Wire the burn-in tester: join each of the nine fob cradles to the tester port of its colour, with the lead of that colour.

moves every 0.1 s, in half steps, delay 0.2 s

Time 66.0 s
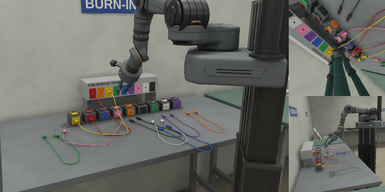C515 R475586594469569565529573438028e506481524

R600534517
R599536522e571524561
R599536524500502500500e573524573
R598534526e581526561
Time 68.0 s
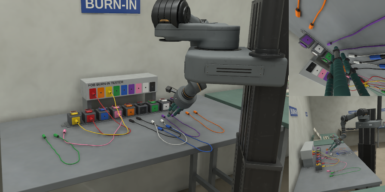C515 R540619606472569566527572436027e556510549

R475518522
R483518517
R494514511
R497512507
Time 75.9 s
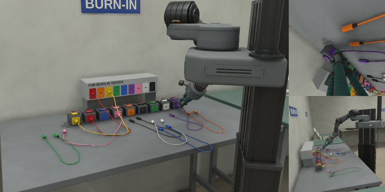C515 R558619643463570561536572440009e570517573

R503496495
R508486486
R511474472
R511466447
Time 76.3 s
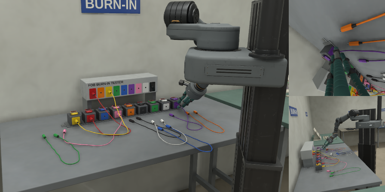C515 R558619643463570561536572440028e570516572

R508468426500498500500
R495480412500496500500
R484496407500494500500e507484446
R477514415
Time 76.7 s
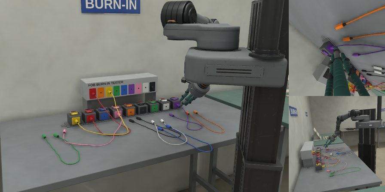C515 R560613632463570561536572440028e572508567

R475528427
R480534457500498502500
R487532484
R493522497
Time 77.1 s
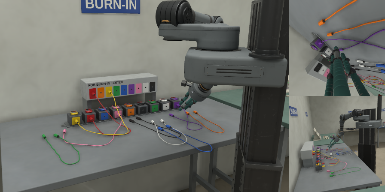C515 R556615614462570561538572442028e573507557

hold
hold
hold
R489504506498500498497
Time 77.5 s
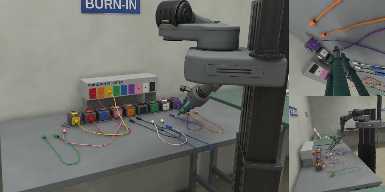C515 R554619612461569561538572442028e573512556

R474508513498502498492
R464512516
R464516516502502500495
R472518517
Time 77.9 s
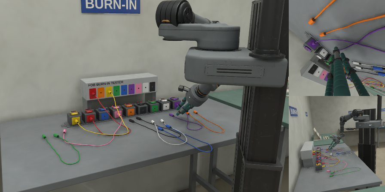C515 R552620613461570560538571441022e570512557

R480518516500500500500
R490516512
R495512507
R500510502
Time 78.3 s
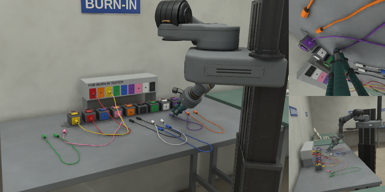C515 R545624617462570561538572441017e565516559

R500508500500500500483
R500510500
hold
R495508497
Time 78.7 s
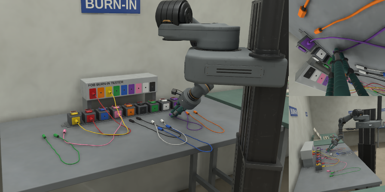C515 R545625618462569561538572442016e564518560

R495508497
hold
hold
hold
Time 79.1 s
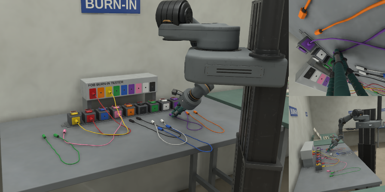C515 R545626618462569561538572442009e564518559

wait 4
R491486497
R487462498
R482430501500502500500
R473410498500504500500
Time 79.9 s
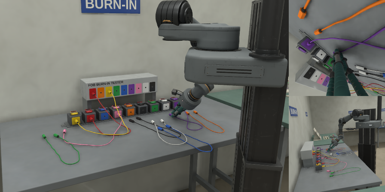C515 R545625617462570561537572441009e564517559

R453408496500506500500
R432420495500506500500
R414436494500506500500e415442466
R406450494500506500500
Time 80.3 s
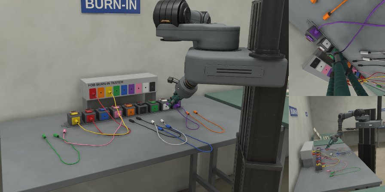C515 R539608617464570562536571440009e557500558

R401458493500508500500
R400464495500508500500
R399470505500506500500
R401476517502506500500
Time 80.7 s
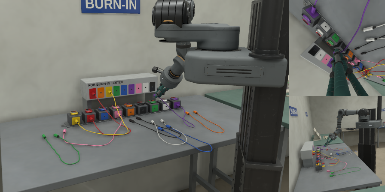C515 R519596616467570563533571438009e539488552

R415488539502506500500
R430502555
R453510557500502502500
R473512545
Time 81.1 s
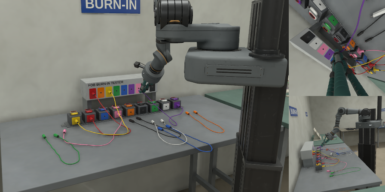C515 R501591618470570565530572437009e521486548

R492506524
hold
R502500500
hold
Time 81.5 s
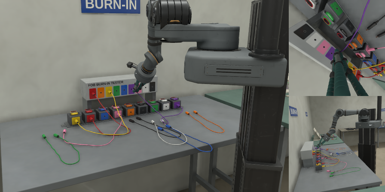C515 R491593629470570565529572437009e516490553

hold
hold
hold
hold
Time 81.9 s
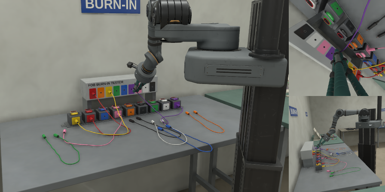C515 R492593629470569565529572437009e516490553

R499500506
R494500513500502500500
R493500515
R492500514
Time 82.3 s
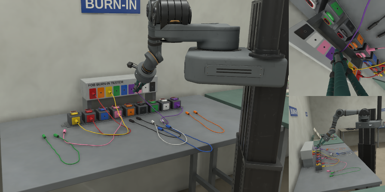C515 R492593630470569566529572437009e516490553

R494498513
R492498514
R491498516
R489498520504498501500
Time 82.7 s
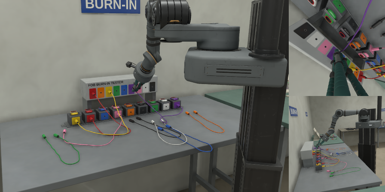C515 R490593632471570566528572436009e514491554

R488496524
R487494529
R486492527506500501500
R488494526
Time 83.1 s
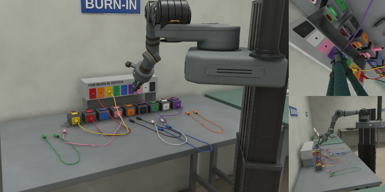C515 R489593634470569566528572437009e514492556

R494496515504500501500e501510492
R501500504
R500502500502500502500
hold
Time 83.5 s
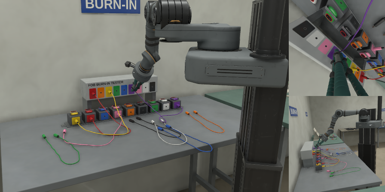C515 R489593634471570565529571436009e513492555

hold
hold
hold
hold
hold
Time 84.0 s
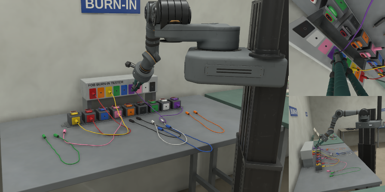C515 R489593634471569566528572437009e514492554

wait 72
R502500500500500500520
R502498500
R502498498
R501496494
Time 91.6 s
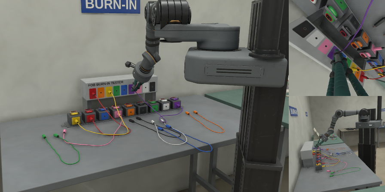C515 R489593634471569566528572437010e514492554

R509490482
R518482464
R531472442500502500500
R540470424500504500500
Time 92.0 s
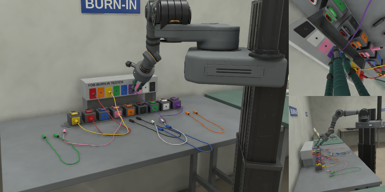C515 R490592632471570566528572436029e515491553

R546476415500504500500
R552486412500506498500
R557500415500508498500
R561514420498508500500
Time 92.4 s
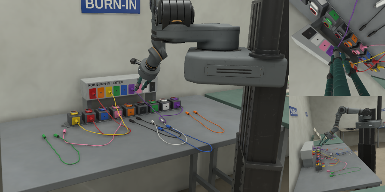C515 R498586617472569566527572436029e520482544

R569530427498508500500
R572542437500508500500e551524503
R574550445500508500500
R575556451500508498500
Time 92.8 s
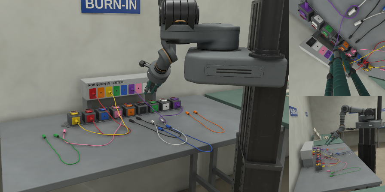C515 R511588600476570568523572434029e528480537

R571562455500506498500
R568566458500506500500
R556574470498506500500e585586557
R540580483498504500500
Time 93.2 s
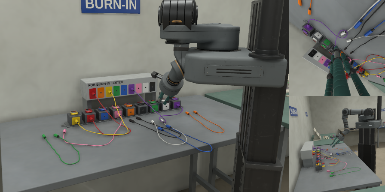C515 R526600589480569569520572434029e541490538

R524574498
R508552501
R502522498
R499506496500502500500
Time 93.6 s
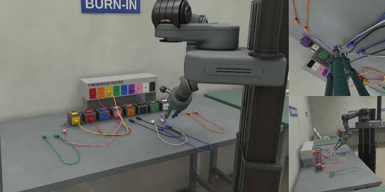C515 R535615584482570569518572432029e554507545

hold
hold
hold
R500500500
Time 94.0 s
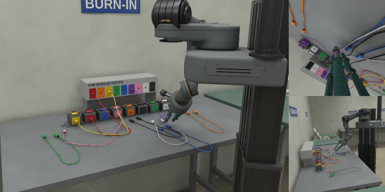C515 R535619584482570570517572433029e554510545

R493504505500498500492
R480510516500496500500
R475520519500496500500
R480528516500496500500
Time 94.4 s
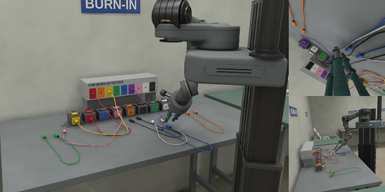C515 R536619585482570570517572433029e554511545

R487528508
R494520503500498500500
R500512500500500498480
R502510500
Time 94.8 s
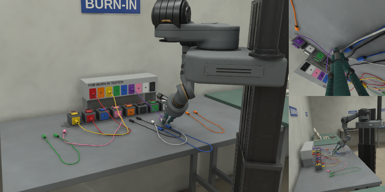C515 R531624588480569569519572433021e549515546

R502510500498500500500
R506508501
R506496497
R508482488
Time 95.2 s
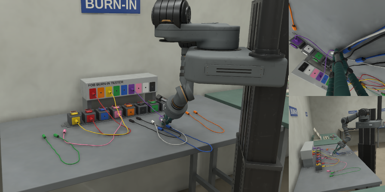C515 R530626588479569569520572433007e549517546

R510474478
R515480471
R521490466e548502494
R525496467e562508497
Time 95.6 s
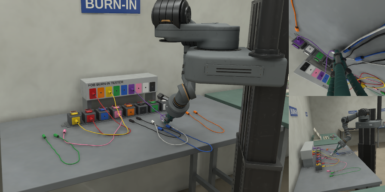C515 R532624586479570569520572433003e552514546

R530500475e569514490
R536504484e568514484
R541506493e568512484
R543508503500500500500e561508490
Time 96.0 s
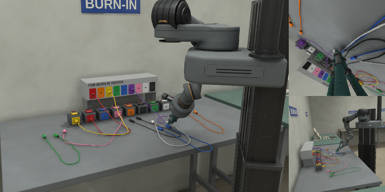C515 R537622579480570569520572433003e563515544

R540512507e556510494
R534516506e539514491
R523516504500500500520e523512492
R511510502
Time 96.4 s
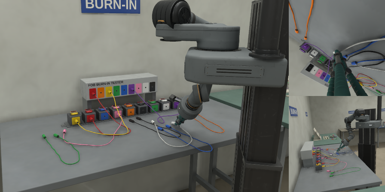C515 R545623578480570569520572433003e577517541

hold
hold
hold
hold
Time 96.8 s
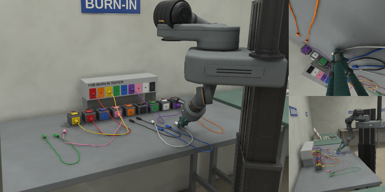C515 R549625579479569569520572434016e580519540

R500502502
R500498502
R504488499500496500506
R510474496500490500500e535474494
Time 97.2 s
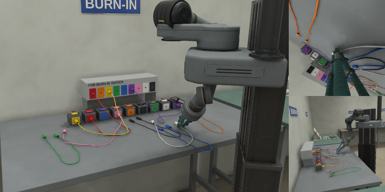C515 R549625579480570569520572433022e580519540

R521468490500480500500e567468487
R530476487500470502500e579470476
R528486487500470502500e563476479
hold
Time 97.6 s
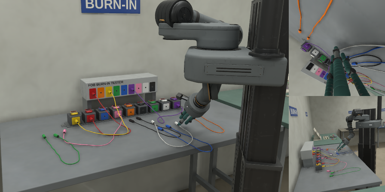C515 R551621578475570567525572435029e587514539

R502500498
hold
hold
R489504508500506500496
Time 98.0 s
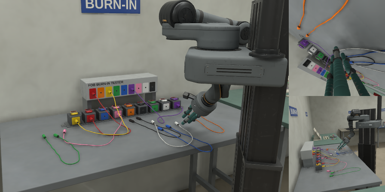C515 R555619576466570563533572439029e595512536

R478508514500512498492
R469514520500514498500
R467518522500512500496
R477520520500508500500
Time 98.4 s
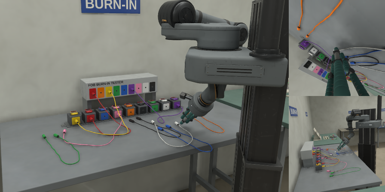C515 R552620578470570565530572437021e592513539

R485518517
R492514512
R495512507
R498510502
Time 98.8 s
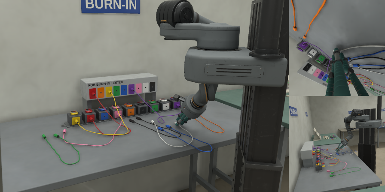C515 R547624582473570566527572436017e584517545

R500508500500500500483
R500510500
R502512502
hold
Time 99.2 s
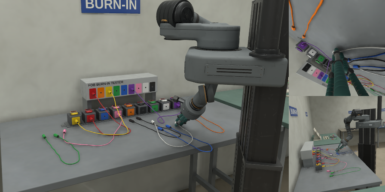C515 R547625583472569566527572436016e582519546

hold
hold
hold
hold
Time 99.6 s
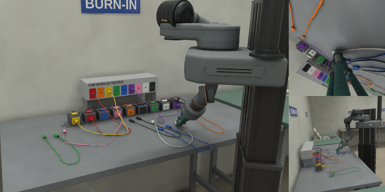C515 R547626583472569566527572436008e583519546

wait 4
R503486504
R505460507498500498500
R508430513500496500500
R512414520500492500500
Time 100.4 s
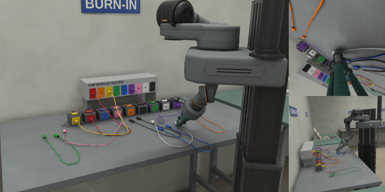C515 R547625583473570566527572436008e583518546

R510428547500490502500
R503452577500490502500
R500472597502490502500
R498486608502488500500
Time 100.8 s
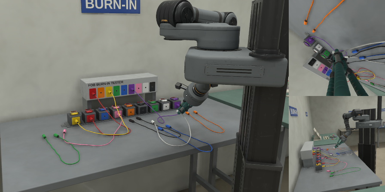C515 R549609588470570564530571436008e583501551

R494504609502488500500
R487522604502490500500
R479544591502494500500
R472560574502496500500
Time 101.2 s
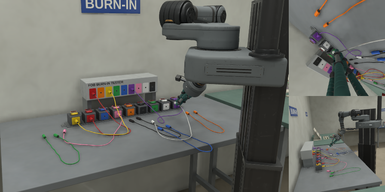C515 R549606610464570562535571439008e575496565

R474556551500498500500
R483542533
R493522515
hold
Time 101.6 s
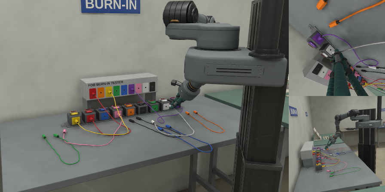C515 R545616626461570560537572441008e568507575

hold
hold
hold
hold
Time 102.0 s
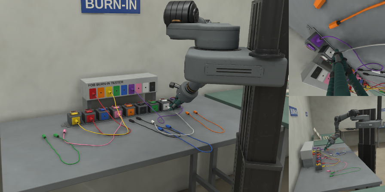C515 R543619629461570560537572441008e566510576

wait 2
R497500507
R494500511
R492502514
R493500515
R493500515
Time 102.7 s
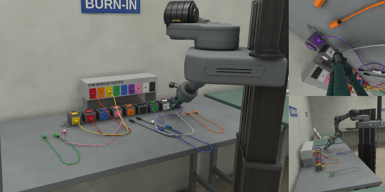C515 R542619630461570560537572441008e566510576

R493500515
R491500516
R490500522504498499500
R490500522
